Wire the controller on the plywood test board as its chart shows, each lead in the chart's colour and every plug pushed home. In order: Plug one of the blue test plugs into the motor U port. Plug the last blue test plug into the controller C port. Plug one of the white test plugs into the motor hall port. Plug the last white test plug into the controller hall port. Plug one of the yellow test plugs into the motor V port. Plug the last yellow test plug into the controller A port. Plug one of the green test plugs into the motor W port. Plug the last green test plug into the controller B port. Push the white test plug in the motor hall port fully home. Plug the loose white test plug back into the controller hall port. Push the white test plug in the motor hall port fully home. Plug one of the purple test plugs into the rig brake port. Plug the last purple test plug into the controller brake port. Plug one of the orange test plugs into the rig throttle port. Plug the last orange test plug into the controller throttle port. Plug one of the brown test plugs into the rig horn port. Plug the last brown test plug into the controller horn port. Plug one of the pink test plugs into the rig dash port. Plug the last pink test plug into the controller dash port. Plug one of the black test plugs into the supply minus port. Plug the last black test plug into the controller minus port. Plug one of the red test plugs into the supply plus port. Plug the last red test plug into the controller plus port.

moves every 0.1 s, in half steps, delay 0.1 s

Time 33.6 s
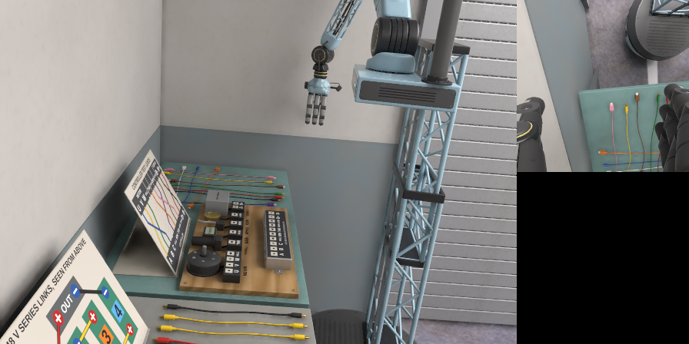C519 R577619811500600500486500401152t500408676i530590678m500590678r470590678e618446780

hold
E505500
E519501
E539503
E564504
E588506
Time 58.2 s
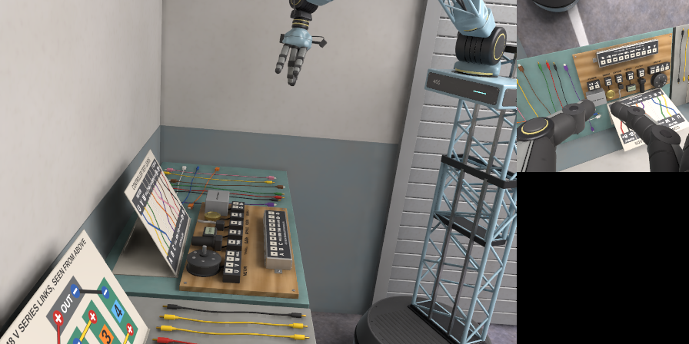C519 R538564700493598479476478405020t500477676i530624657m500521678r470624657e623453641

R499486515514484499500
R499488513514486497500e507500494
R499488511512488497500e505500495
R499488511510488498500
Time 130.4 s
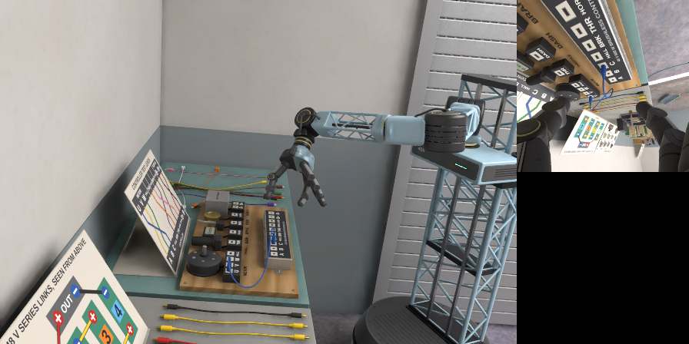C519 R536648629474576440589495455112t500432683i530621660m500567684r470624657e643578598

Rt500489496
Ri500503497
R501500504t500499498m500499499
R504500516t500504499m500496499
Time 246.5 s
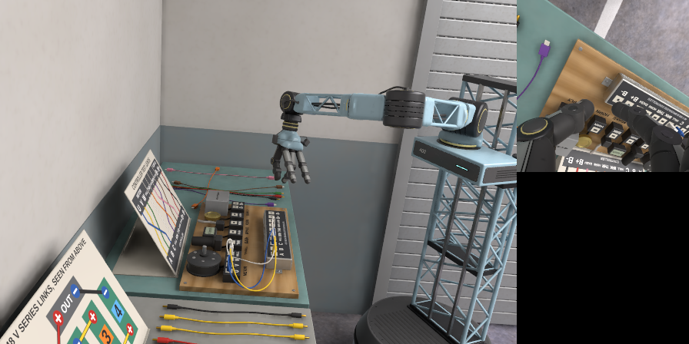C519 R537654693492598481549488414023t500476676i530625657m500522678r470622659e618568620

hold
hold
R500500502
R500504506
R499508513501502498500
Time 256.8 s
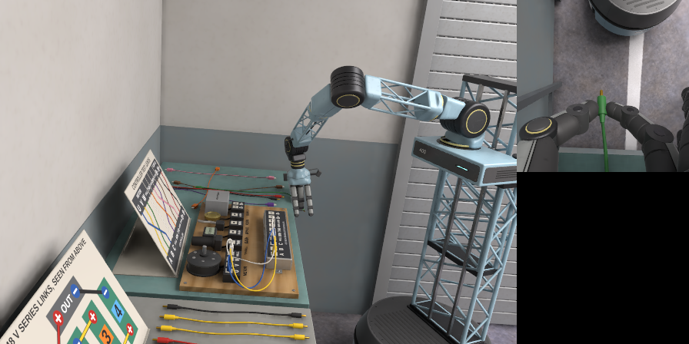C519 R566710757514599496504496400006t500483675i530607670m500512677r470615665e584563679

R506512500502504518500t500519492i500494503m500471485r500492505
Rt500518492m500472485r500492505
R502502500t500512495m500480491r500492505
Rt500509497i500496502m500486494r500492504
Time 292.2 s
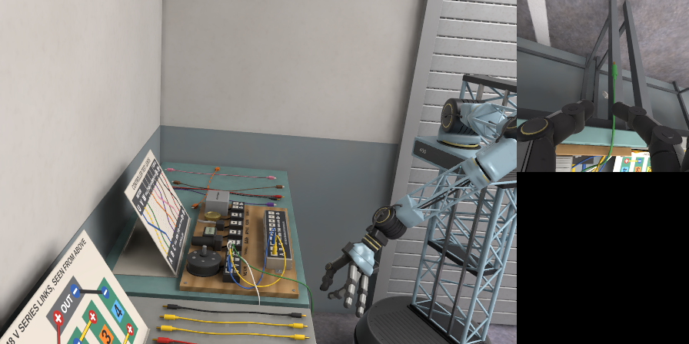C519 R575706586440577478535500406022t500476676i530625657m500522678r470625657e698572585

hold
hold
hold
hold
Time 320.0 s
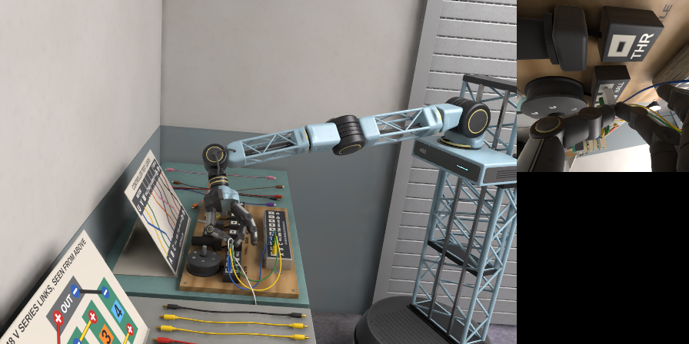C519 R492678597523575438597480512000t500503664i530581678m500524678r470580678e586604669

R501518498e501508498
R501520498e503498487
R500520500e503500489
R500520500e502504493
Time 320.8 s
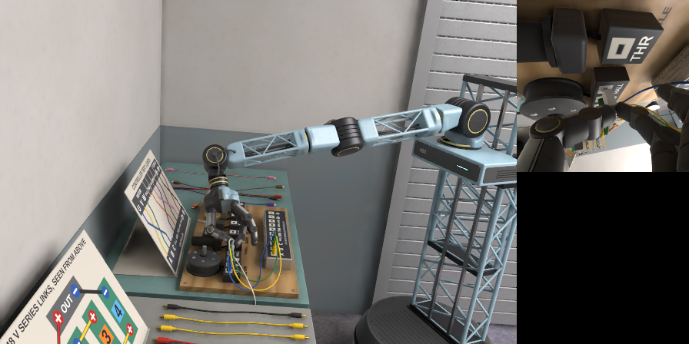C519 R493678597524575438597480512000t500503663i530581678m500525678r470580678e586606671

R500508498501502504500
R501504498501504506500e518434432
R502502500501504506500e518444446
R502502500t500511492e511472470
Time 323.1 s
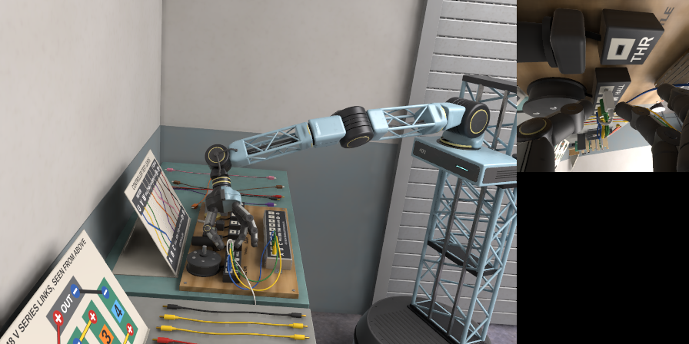C519 R493678597518576437598484510028t500475676i530581678m500527678r470580678e590592655

R516504500501510514500
R512506499499512515500
R510506498501508512500
hold
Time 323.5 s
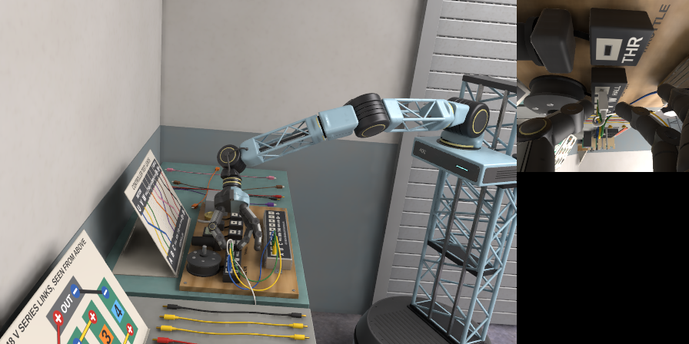C519 R496678597506576435600494502028t500475676i530581678m500527678r470580678e598579642

hold
hold
hold
hold
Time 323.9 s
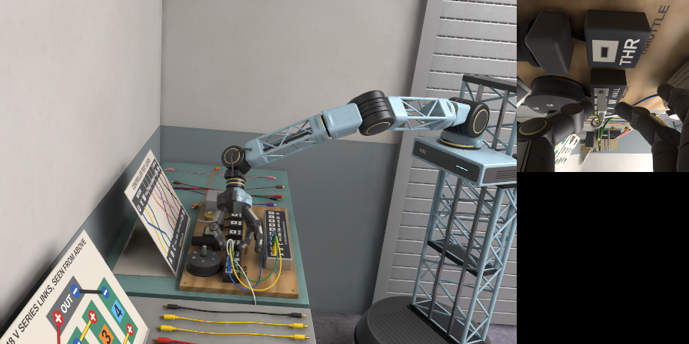C519 R496679597503576436600497501028t500475676i530581678m500527678r470580678e600577640

Rt500508500m500494501
hold
Rm500493501
Rm500491499
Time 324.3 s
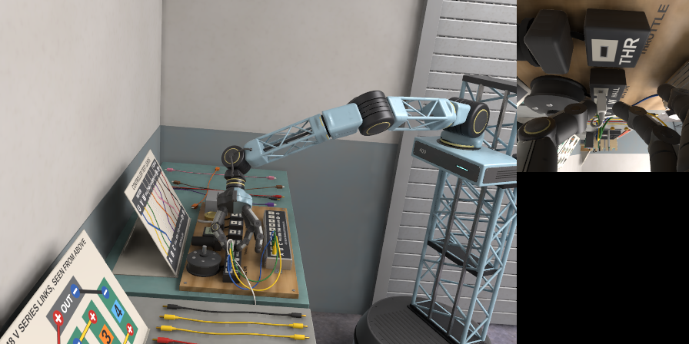C519 R496679596503577436600497501018t500481676i530581678m500522679r470580678e600577640

Rt500503500m500491499
Rt500504500
Rm500496499
Rm500494498
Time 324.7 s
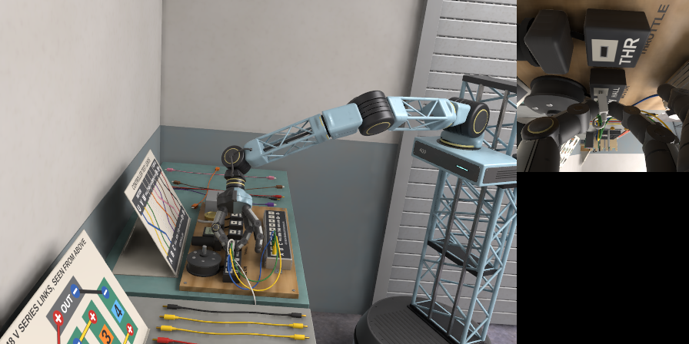C519 R496679597503577436600497501009t500483676i530581678m500516679r470580678e600577640

Rt500503499m500491497
Rt500503498m500488496
Rm500488495
Rt500503497m500487495
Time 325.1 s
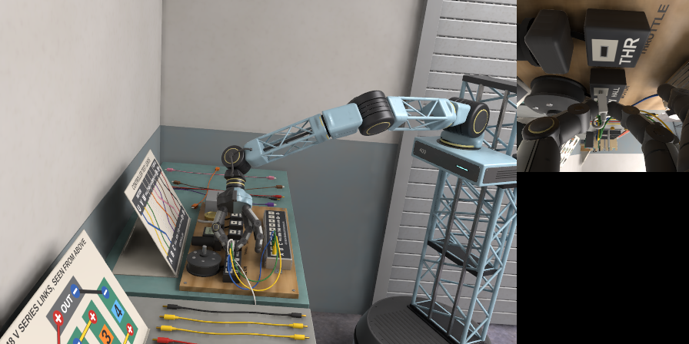C519 R496679597503577436600497501007t500483676i530581678m500514679r470580678e600577640

Rm500487494
Rt500505496m500487494
Rt500508496m500487494
Rt500510497m500487494
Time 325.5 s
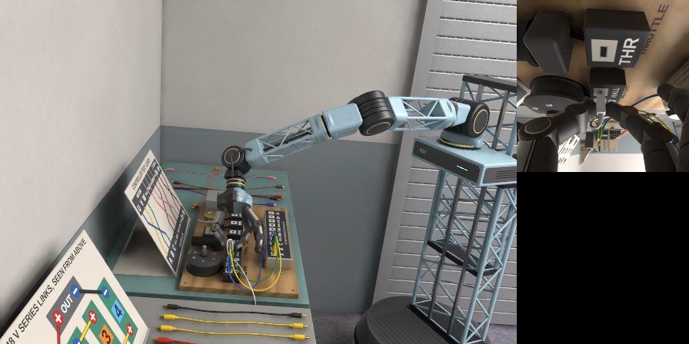C519 R496679596503577436600497501007t500481675i530581678m500511677r470580678e600577640

Rt500512498
Rt500513498
hold
hold
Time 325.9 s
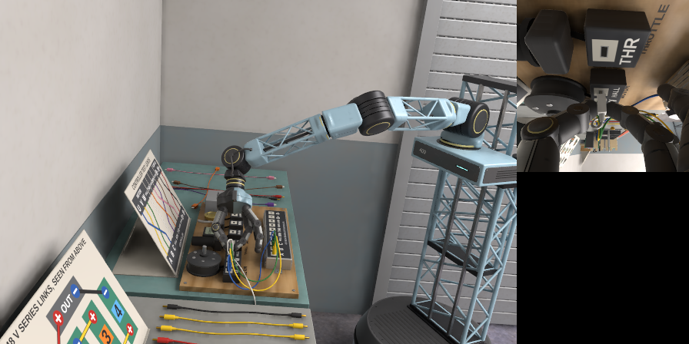C519 R496679597503577436600497501006t500483676i530581678m500513678r470580678e600577640

hold
hold
R500496500
R500492500
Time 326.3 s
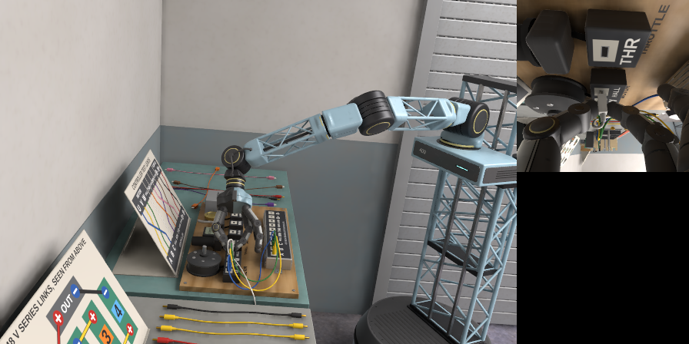C519 R496679597503577436600497501006t500484677i530581678m500513678r470580678e600577640

R500488500
R502486501
R500490502
R500492500
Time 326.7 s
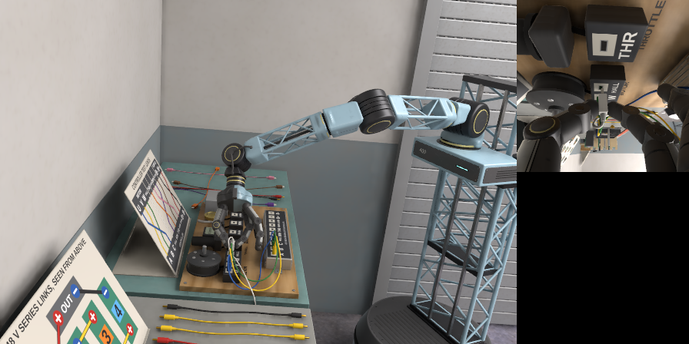C519 R496677597503577436600497501006t500484677i530581678m500514678r470580678e600576640

hold
hold
hold
R495504503493502496500
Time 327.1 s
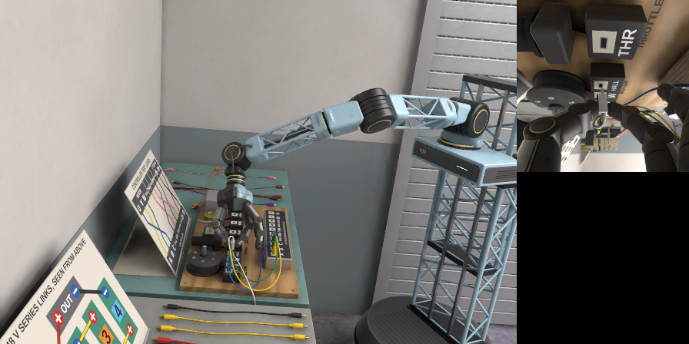C519 R496676597503577436600497501006t500484677i530581678m500514678r470580678e600575640

R493510506486504493500
R494512508489502497500
R499510502
R501508498
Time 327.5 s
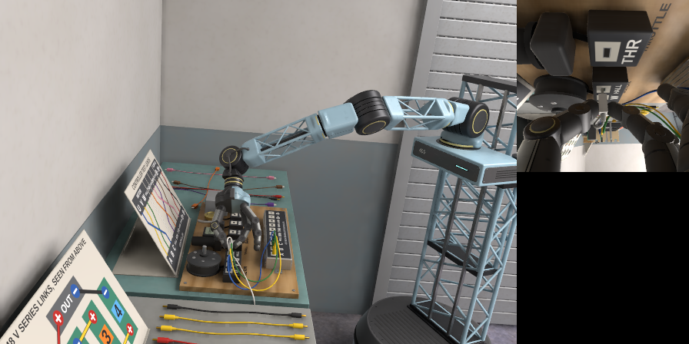C519 R495678597504572431600494500006t500484677i530581678m500514678r470580678e597578643

R500510500
hold
hold
hold
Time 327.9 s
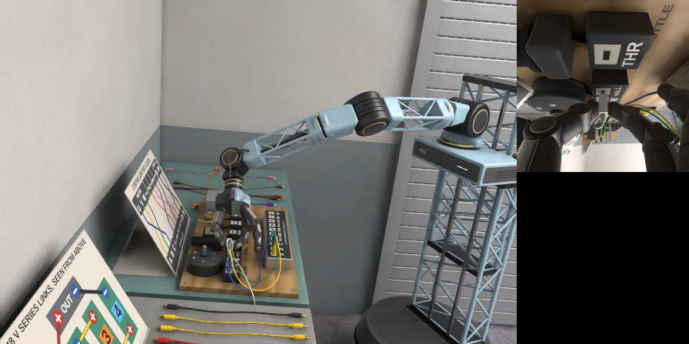C519 R495679597504572431600495500006t500484677i530581678m500514678r470580678e597579644

R500510500
R500516500
R500520502
R500520502
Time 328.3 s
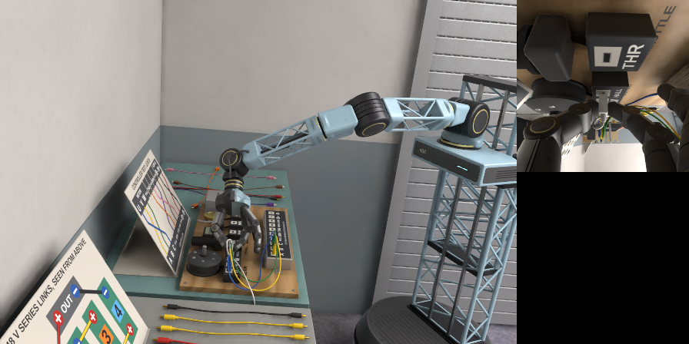C519 R495680597504572431600495500006t500484676i530581678m500514678r470580678e597579644

R500522502
R500516500
hold
hold
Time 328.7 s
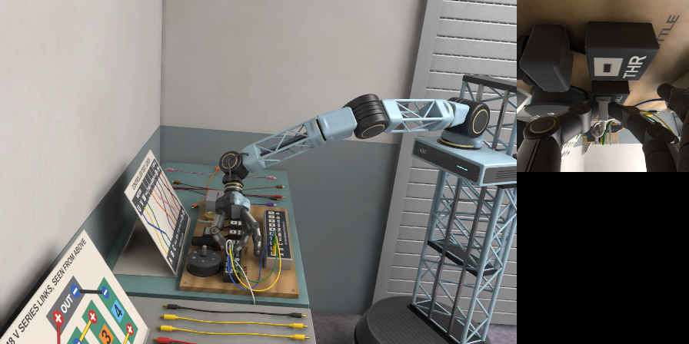C519 R495682597504572431600495500006t500484676i530581678m500514678r470580678e597581644

R500506500
R500502500
hold
R500502500
hold
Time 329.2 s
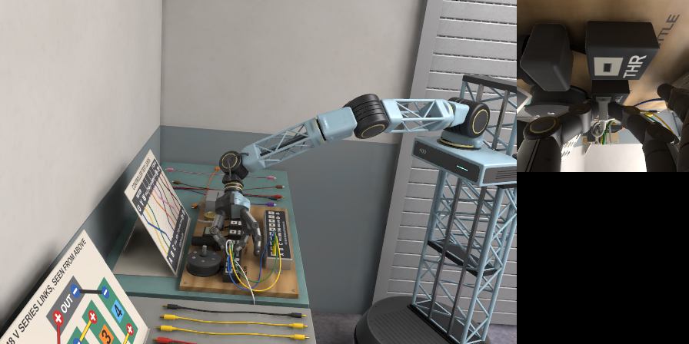C519 R495682597504572431600495500006t500484676i530581678m500514678r470580678e597581644

hold
Rt500489499m500506499
Rt500491498
Rt500492497m500506499
Rt500493499m500508500
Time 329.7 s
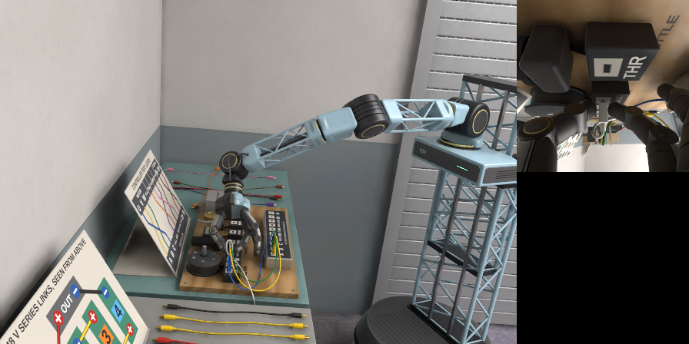C519 R495682597504572431600494500017t500478675i530581678m500518677r470580678e597581644

Rt500498501m500505501
Rt500501502m500502501
hold
hold
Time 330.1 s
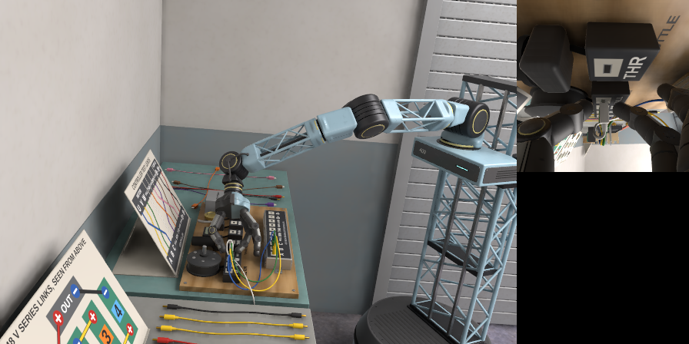C519 R495682597504572431600494500025t500475676i530581678m500523678r470580678e597581644

hold
Rt500501500
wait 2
R502490500502500501500
R501480498507500502500
R503474495509500502500
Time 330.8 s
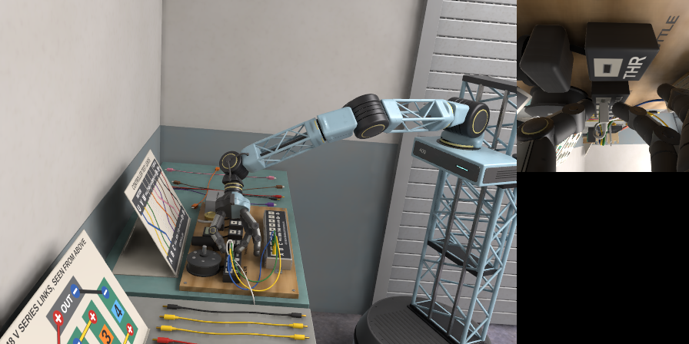C519 R495682597504572431600495500022t500477676i530581678m500523678r470580678e597580643

R503476495509500502500
R501482498
R500488500
R500494500
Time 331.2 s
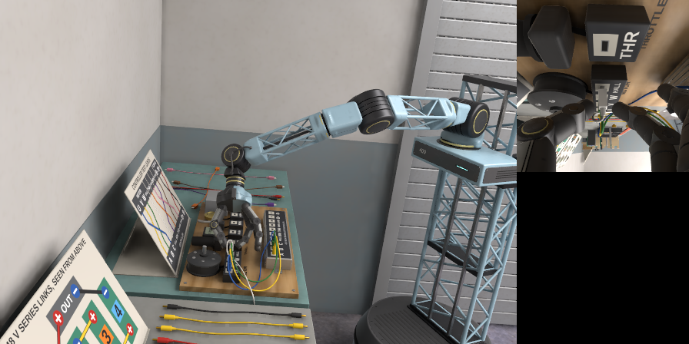C519 R496677596503576435600496500022t500477676i530581678m500523678r470580678e599576640

hold
hold
R500498500
hold
hold
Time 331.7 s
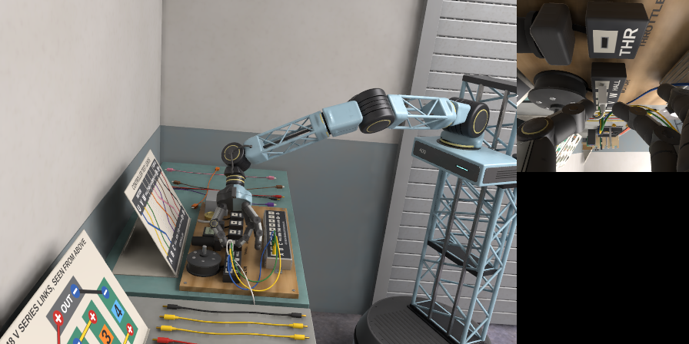C519 R496676596503576435600496500022t500477676i530581678m500523678r470580678e600575640

R500500500t500508500m500490498
hold
Rm500490498
Rm500490498
Rm500491498
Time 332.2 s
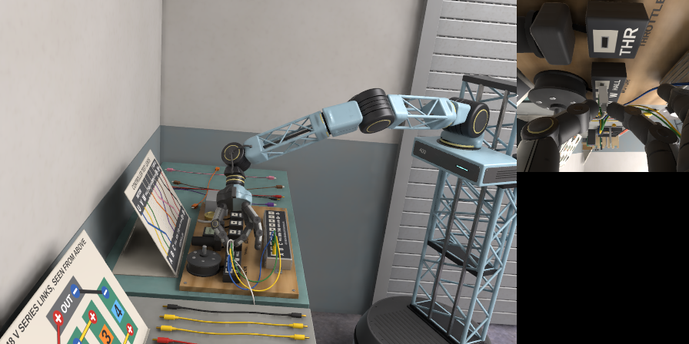C519 R496676596503576435600496500009t500483676i530581678m500515676r470580678e600575640

Rt500503499m500490497
Rt500505499m500489497
Rt500507498m500489496
Rt500509497m500487494
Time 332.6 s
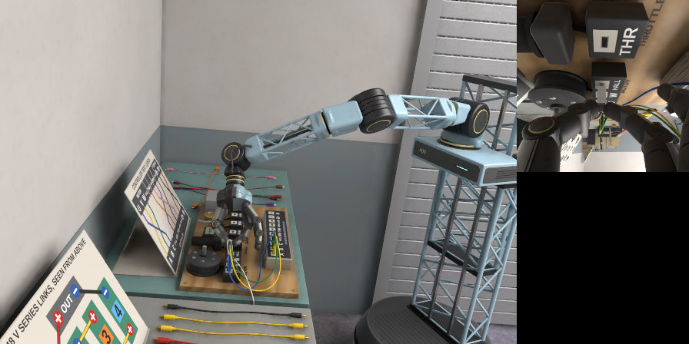C519 R496676596503576435600496500003t500483677i530581678m500510676r470580678e600575640

Rt500511496m500487494
Rt500513495
hold
hold
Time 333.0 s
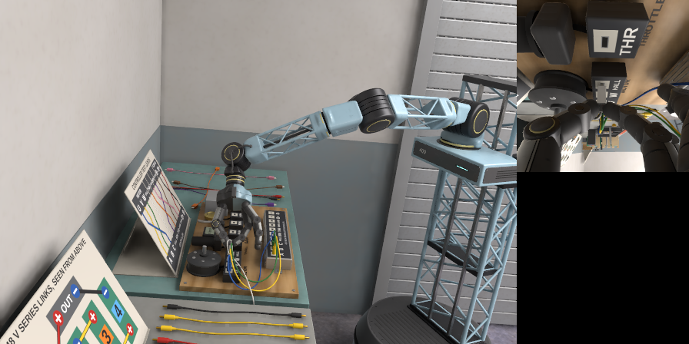C519 R496676596503576435600496500002t500484677i530581678m500509676r470580678e600575640

R502504500
R502506500
R502510500502500500500t500502499m500493497
R502516500t500503498m500488494
R502520501t500504498m500487494
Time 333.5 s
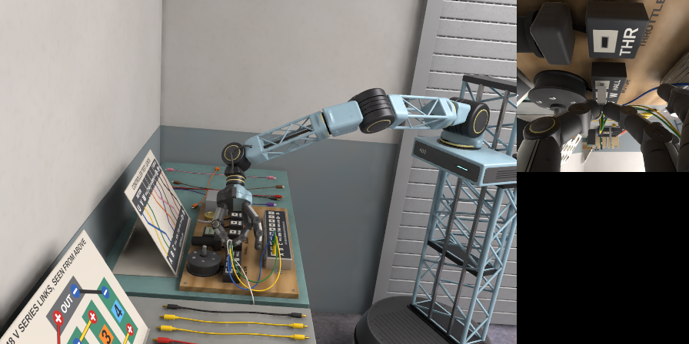C519 R496676596503576435600496500002t500484677i530581678m500510676r470580678e600576640

R500522502t500507497m500487494
Rt500510497m500487494
Rt500512496
R502514500
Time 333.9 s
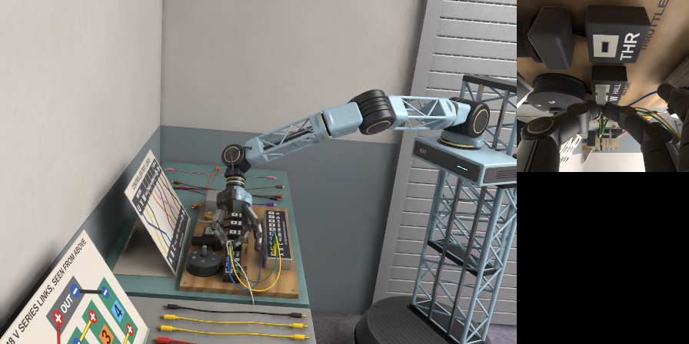C519 R496677596502576435600497500002t500483676i530581678m500508675r470580678e599577640

hold
hold
R504514501
R505514503
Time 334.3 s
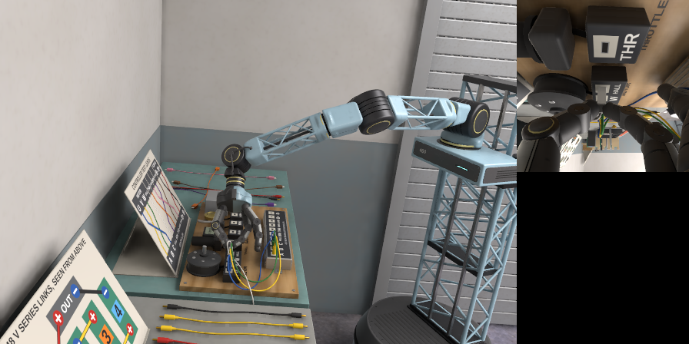C519 R496678597502576435600497500002t500484676i530581678m500509675r470580678e599577640

R504516501
R502518501t500503500m500491497
Rt500505500m500489497
Rt500507499m500489496
R502518500t500509499m500488495
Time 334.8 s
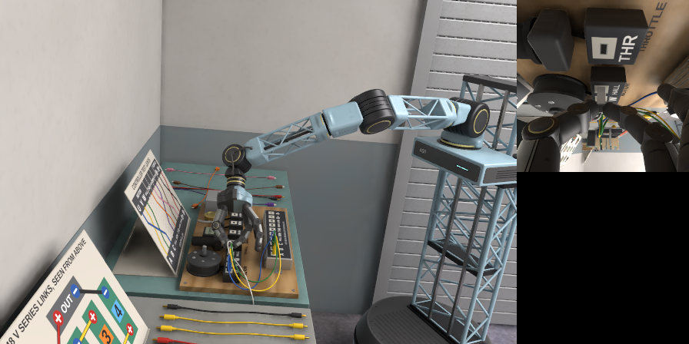C519 R496678597502576435600497500003t500483677i530581678m500509676r470580678e600576640

Rt500511497m500487494
R504518499t500513496
R504510499
R504502499
R504498499
R504496499
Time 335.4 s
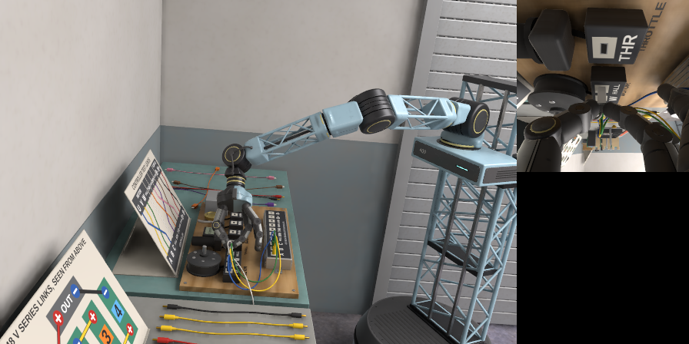C519 R496677597502576435600497500002t500484677i530581678m500510676r470580678e600576640

hold
hold
R502496500
R500494500
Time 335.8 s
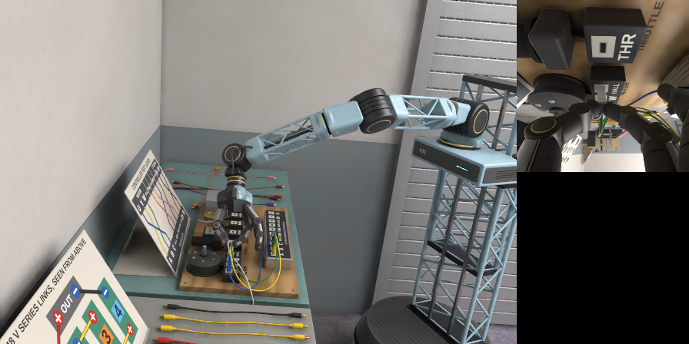C519 R496677597502577436600496499002t500484677i530581678m500510676r470580678e600575640

hold
Rt500501498m500492496
Rt500502497m500488494
Rt500503496m500487494
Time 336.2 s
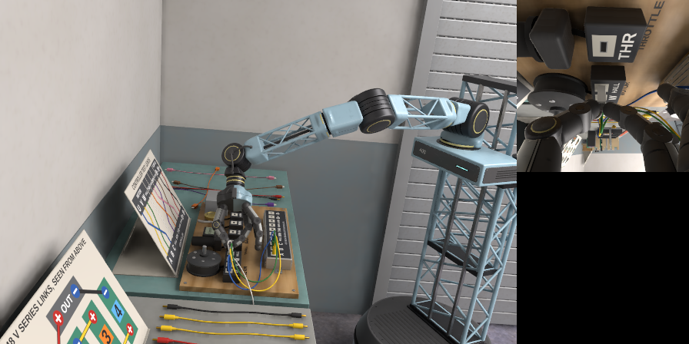C519 R496677597503577436600496500003t500483677i530581678m500509676r470580678e600575640

Rt500505495m500487494
Rt500509494m500487493
R500494502t500512494
hold
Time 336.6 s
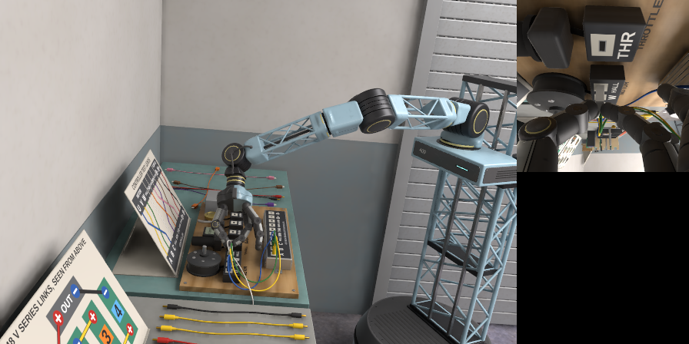C519 R496677597503577436600496500001t500482675i530581678m500506675r470580678e600575640

hold
hold
Rt500490500m500509501
Rt500488499m500508501
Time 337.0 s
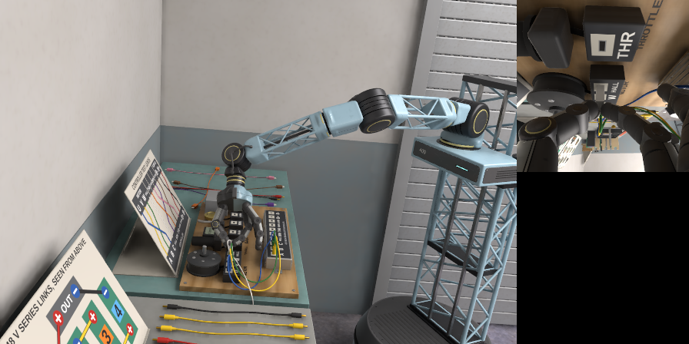C519 R496677597503577436600496500001t500482675i530581678m500507675r470580678e600575640

Rm500508501
Rt500493500m500510502
R500502500t500499501m500510502
Rt500502501m500507502
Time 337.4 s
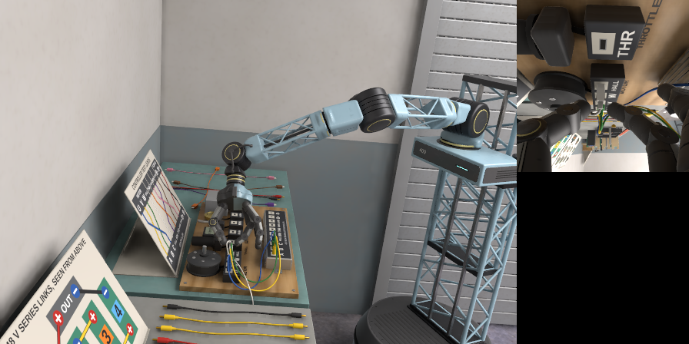C519 R496676597503577436600496500021t500471674i530581678m500516676r470580678e600575640

Rt500502501
hold
Rt500501501
hold
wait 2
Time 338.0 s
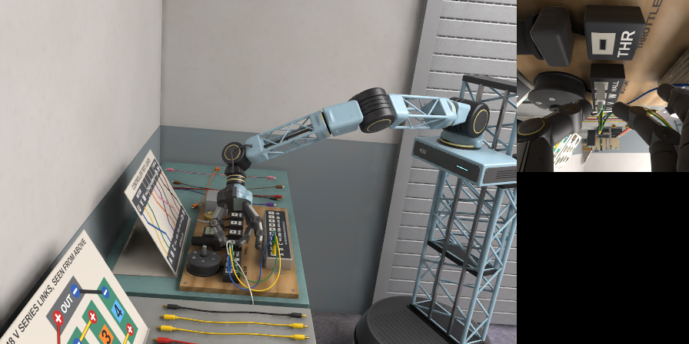C519 R496676597503577436600496500026t500473676i530581678m500523678r470580678e600575640

hold
hold
R502500500
R502502500
